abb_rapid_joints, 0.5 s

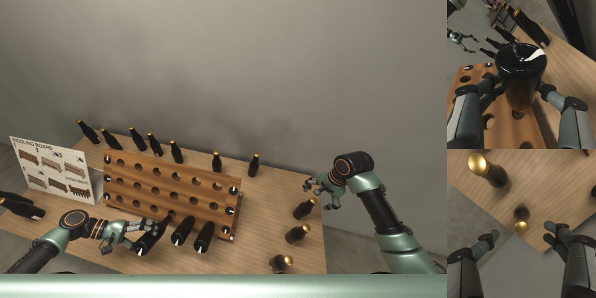R joints -3 37 113 38 -105 -16, 390 -370 223, -1 0 -100, 86 50 0, 73, tips 0 -46 145, 12 45 146, -12 45 147. L joints -30 48 98 110 -76 -78, 253 263 191, -6 -88 -48, -52 44 -73, 46, tips 0 31 145, 12 -32 147, -12 -33 147. Torso joints 867. Base. Head 0 52. Camera 128 1 862, 62 0 -78, 0 -100 0
T_ROB_R: MoveAbsJ [-3.4,36.7,113.3,38.3,-105.4,-16.1], vmax, fine, tool0;
T_ROB_R: g_MoveTo 73.4;
T_ROB_R: Set_thumb [0.0,-45.9,145.4];
T_ROB_R: Set_index [11.5,44.6,146.5];
T_ROB_R: Set_middle [-11.5,44.6,146.6];
T_ROB_L: MoveAbsJ [-30.4,48.3,97.8,109.8,-76.2,-77.9], vmax, fine, tool0;
T_ROB_L: g_MoveTo 46.3;
T_ROB_L: Set_thumb [0.0,30.9,145.0];
T_ROB_L: Set_index [11.5,-32.0,146.6];
T_ROB_L: Set_middle [-11.5,-33.1,146.8];
Set_torso [866.8];
Set_base [0.0,0.0,0.0];
Set_head [0.0,51.5];

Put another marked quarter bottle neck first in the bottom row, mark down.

T_ROB_R: MoveAbsJ [-5.1,28.7,102.3,28.8,-95.6,-24.4], vmax, fine, tool0;
T_ROB_R: g_MoveTo 72.2;
T_ROB_R: Set_thumb [0.0,-43.9,145.3];
T_ROB_R: Set_index [11.5,42.8,146.5];
T_ROB_R: Set_middle [-11.5,42.7,146.7];
T_ROB_L: MoveAbsJ [-20.2,37.8,89.1,99.9,-82.1,-78.8], vmax, fine, tool0;
T_ROB_L: g_MoveTo 31.6;
T_ROB_L: Set_thumb [0.0,-1.7,132.2];
T_ROB_L: Set_index [11.5,-5.1,138.6];
T_ROB_L: Set_middle [-11.5,-4.2,138.6];
Set_base [-0.1,0.0,0.0];
Set_head [-0.1,51.6];
